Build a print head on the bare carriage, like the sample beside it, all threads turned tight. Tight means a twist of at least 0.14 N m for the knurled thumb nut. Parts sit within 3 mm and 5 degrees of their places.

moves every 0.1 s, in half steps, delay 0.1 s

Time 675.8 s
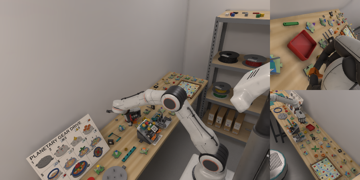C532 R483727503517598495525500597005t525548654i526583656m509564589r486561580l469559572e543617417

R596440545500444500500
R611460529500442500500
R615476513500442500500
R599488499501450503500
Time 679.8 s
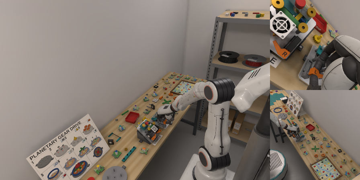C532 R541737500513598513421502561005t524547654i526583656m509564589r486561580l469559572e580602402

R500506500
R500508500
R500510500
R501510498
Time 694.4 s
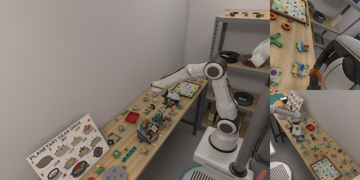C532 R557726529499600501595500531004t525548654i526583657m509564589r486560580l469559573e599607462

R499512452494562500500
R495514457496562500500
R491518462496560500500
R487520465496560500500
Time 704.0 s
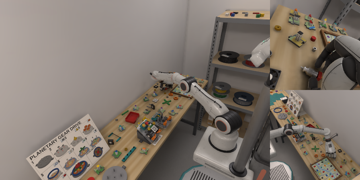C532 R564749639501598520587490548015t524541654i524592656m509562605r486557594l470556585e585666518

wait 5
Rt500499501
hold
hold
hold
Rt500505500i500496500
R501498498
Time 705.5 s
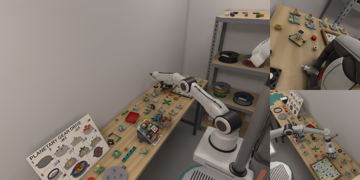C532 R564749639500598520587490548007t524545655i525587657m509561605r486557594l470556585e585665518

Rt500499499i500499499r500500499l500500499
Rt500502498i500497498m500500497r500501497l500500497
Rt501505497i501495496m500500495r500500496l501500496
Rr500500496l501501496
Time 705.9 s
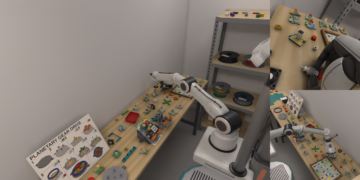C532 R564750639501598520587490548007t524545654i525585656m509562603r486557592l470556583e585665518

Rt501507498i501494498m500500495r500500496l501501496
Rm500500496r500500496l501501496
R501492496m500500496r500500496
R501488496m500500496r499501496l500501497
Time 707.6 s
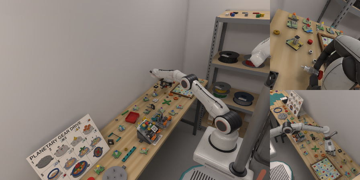C532 R563740633500598520587490549006t525546654i525584656m509564589r485561579l469559572e586650512

R483472402500494500500
R481472390498494499500
R480472383498494499500
R480472382498492499500
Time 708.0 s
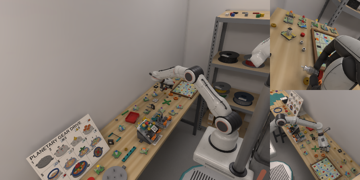C532 R559735611499598521584490553006t525546654i525584656m509564589r485561579l469559572e588630496

R480474382498492499500
R478476383496492499500
R478476383496492499500
R478478383498492499500
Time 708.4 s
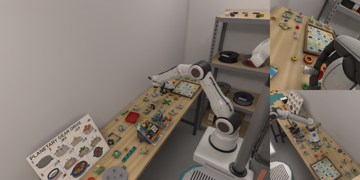C532 R554729585498598522580489559006t525546654i525584656m509564589r485561579l469559572e592617480

R478478381498490499500
R478480383496490499500
R478482383496490499500
R477484380496490500500
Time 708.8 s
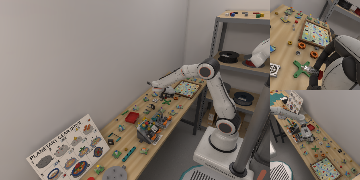C532 R549725559496598522576489564006t525546654i525584656m509564589r485561579l469559572e597609465

R475486379497490501500
R476490382498488499500
R475496384496488499500
R477506391496488500500
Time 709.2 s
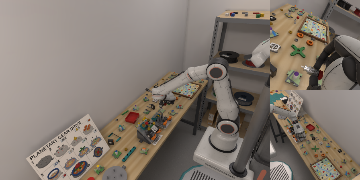C532 R543723532495597522570488570006t525546654i525584656m509564589r485561579l469559572e603605454

R479516402496488500500
R487528433497490501500
R492534465497492501500
R497522486
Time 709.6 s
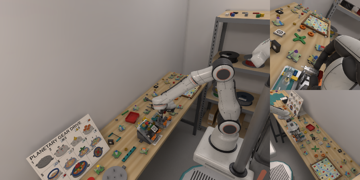C532 R540728514493597521564488576006t525546654i525584656m509564589r485561579l469559572e603604450

hold
hold
hold
R502500501498500499500
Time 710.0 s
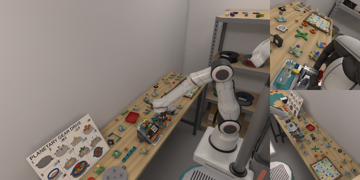C532 R539729513492598520563489577006t525546654i525584656m509564589r485561579l469559572e603605450

hold
R500512500
R500530500
R500530500
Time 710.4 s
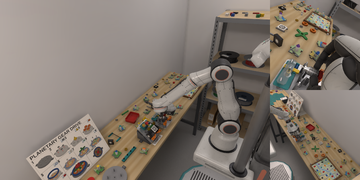C532 R539732513493598519563489577006t525546654i525584656m509564589r485561579l469559572e600605451

hold
hold
hold
hold
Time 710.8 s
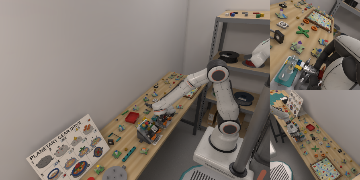C532 R539735513493598519563489577006t525546654i525584656m509564589r485561579l469559572e599606451

hold
hold
R504500501
hold
hold
R502498501
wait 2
R502502501
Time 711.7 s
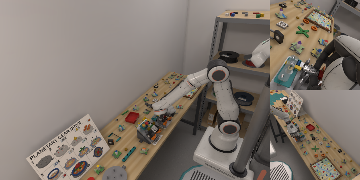C532 R539735513493598519563489577006t525546654i525584656m509564589r485561579l469559572e599606451

R502504501
R502504501
R502506501
R502508501
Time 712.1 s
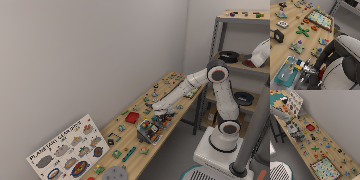C532 R539736513493598519563489577006t525546654i525584656m509564589r485561579l469559572e598606451

R503508499
R503508499
R502508501
R502506501
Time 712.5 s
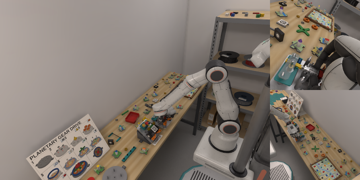C532 R539738513493598519563489577006t525546654i525584656m509564589r485561579l469559572e597607452

R502504501
hold
hold
hold
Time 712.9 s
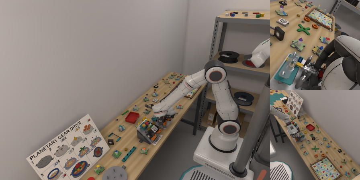C532 R539739513493598519563489577006t525546654i525584656m509564589r485561579l469559572e596607452

Rt500503499i500497499
Rt500499500i500500501
Ri500501500
Rt500498500i500502500
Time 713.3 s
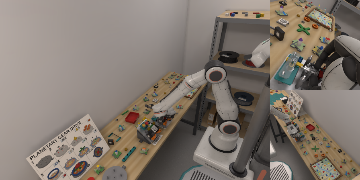C532 R539739513493598519563489577009t524545655i525585657m509564589r485561579l469559572e596607452

Ri500502499
hold
hold
Rt500501500
R502494501r501500500l499500500
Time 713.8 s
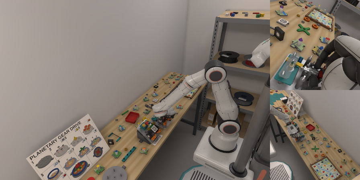C532 R539739513493598519563489577010t524544654i525587656m509564589r485561579l469559572e596607452

R502486501
R503476499m500500501r501500501l500500501
R503466499i500501500m500498507r500500504l500500504
R502462501m500499508r500498505l501497507
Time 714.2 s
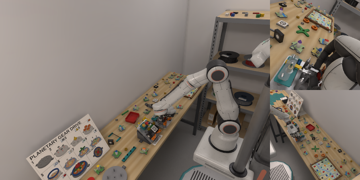C532 R539734513493598519563490577009t524545654i525587656m509563591r487561581l468559573e600606451

R502462501m500500509r499497509l502497508
R502474501m500500508r499499506l501498505
Rm500499507r499501505l501500502
Rr500500503l501500502
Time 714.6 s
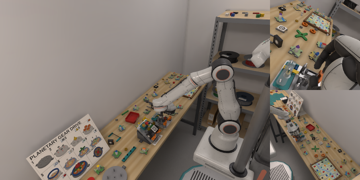C532 R539728513493598519563490577009t524545654i525588656m509562603r486559589l469556581e603604450

Rr500500503l501500502
Rm499500501l500500502
R489488500500496500500r500499502l500500502
R471470504498490499500m500500501
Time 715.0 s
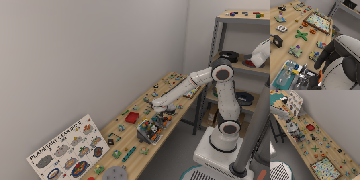C532 R538728513493598519562489577009t524545654i525588656m509562605r486559592l469556583e603604450

R442458506499486497500l501499501
R415458504499484497500r500499501l501499501
R396464499497480497500
R390472493497480497500
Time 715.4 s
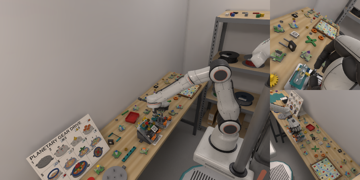C532 R521719513493598517552489585009t524545654i525588656m509561605r486557594l470555585e598606450

R387484481499478497500
R390496469499478497500
R396506459498478499500
R402516448498476499500
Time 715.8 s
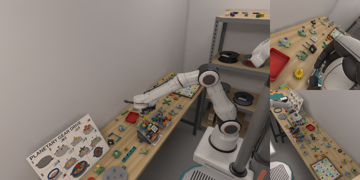C532 R496718507494599514538489592009t524545654i525588656m509561605r486557594l470555585e584612450

R407522442498476499500
R409526436498476499500
R412528433498476499500
R415528432499476497500
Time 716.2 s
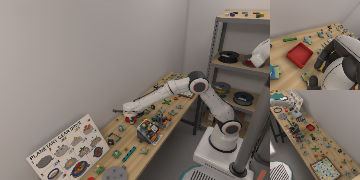C532 R476723493495599512520489597009t524545654i525588656m509561605r486557594l470555585e571621446

R415524432499478497500
R411522430498476499500
R414516434498476499500
R416510439499476497500
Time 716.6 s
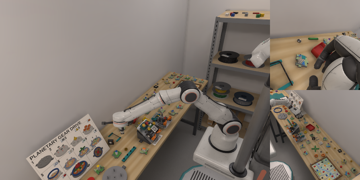C532 R456728478497599511503489599009t524545654i525588656m509561605r486557594l470555585e559632441

R425506449498478499500
R438504460498478499500
R462500475500484500500
R486498491499492502500
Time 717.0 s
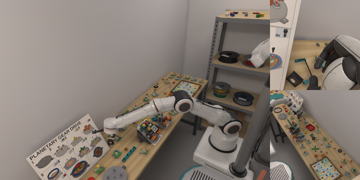C532 R443730468499599511488489599009t524545654i525588656m509561605r486557594l470555585e552642437

hold
R504498501
hold
hold
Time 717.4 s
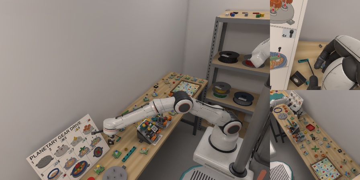C532 R442730468498599510487489599009t524545654i525588656m509561605r486557594l470555585e552641437

R490512505
R474528505
R467538496
R469536486499498502500
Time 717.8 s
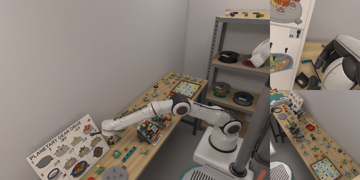C532 R437735468498599510487490599009t524545654i525588656m509561605r486557594l470555585e548649437

R483532489
R497526497
R502512501
hold
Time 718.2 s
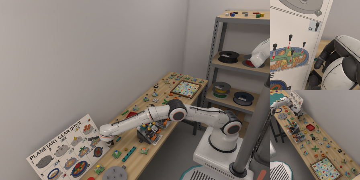C532 R434741467497599510486490599009t524545654i525588656m509561605r486557594l470555585e546654437

R504496501500500500500
R504498501
hold
Rt500503500i500497500
Rt500505500i500495500
hold
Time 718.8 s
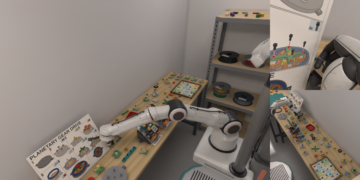C532 R434741467498599510486490599007t524546654i525587657m509561605r486557594l470555585e545654437

Rt500503500i500495500
Rt500502500i501495500
Rt500502500i501495500
Rt500499499i500499499r500500499
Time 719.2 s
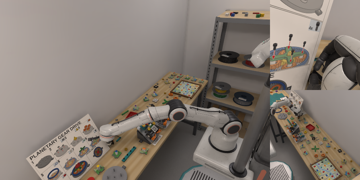C532 R434741467498599510486490599001t524550655i526582657m509561605r486557594l470555585e546654437

Rt500502498i500498498m500500497r500500497l500501497
Rt501505497i501496497m500499495r500500496l501501496
Rr500500496
Rt501506498i501495498m500500495r500500496l501501496
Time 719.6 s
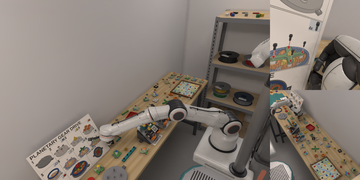C532 R434741467498599510486490599000t524550654i526581656m509561602r486557591l470556582e545654437

Rm500500495r500500496
Rr500501496l501501497
R503492499m500500496r500501496l500501497
R503484499m500500496r500501496l500501497
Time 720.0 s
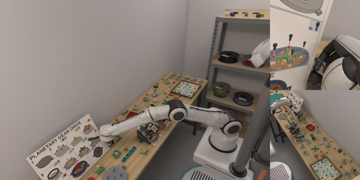C532 R434741467498599510486490599000t524550654i526581656m509561596r486558586l470557578e546654437

R502476501
R504470501t501506498m500501496r500501496l500501497
R504470501
R502474501
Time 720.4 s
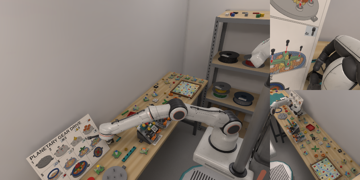C532 R434736467497599510486490599000t524550654i526581656m509562591r486558581l469559574e547652437

R502484501m500502498r499502499l500501499
hold
hold
hold
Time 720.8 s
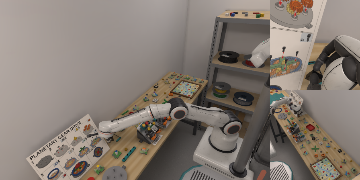C532 R434734467498599510486490599001t524550654i526581656m509564589r486560580l469560573e547651437

R522482515500506500500
R546468532499514502500
R570456552499518502500
R588458563498520499500
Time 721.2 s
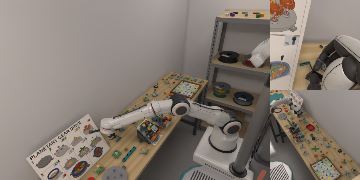C532 R443728473497599510495490599001t524550654i526581656m509564589r486560580l469560572e552642439

R594456567498522499500
R597456566498522499500
R598456564498522499500
R598454564498524499500
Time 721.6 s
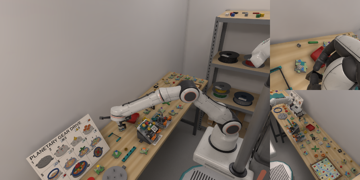C532 R463719488497600508511492599001t524550654i526581656m509564589r486560580l469560572e565626445

R599454561499526497500
R603456556499528497500
R608462549500530500500
R612468542500530500500
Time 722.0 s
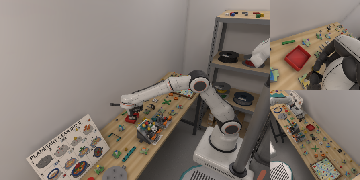C532 R485710500497600508531494595001t524550654i526581656m509564589r486560580l469560572e579615449

R618484532499530497500
R624500523499528497500
R622520510500526500500
R618532499500524500500
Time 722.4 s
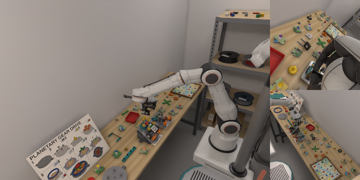C532 R511710505497600507549495587001t524550654i526581656m509564589r486560580l469560572e594608450

R607548493499524497500
R591556491499520497500
R560556493501516498500
R534548496501510498500
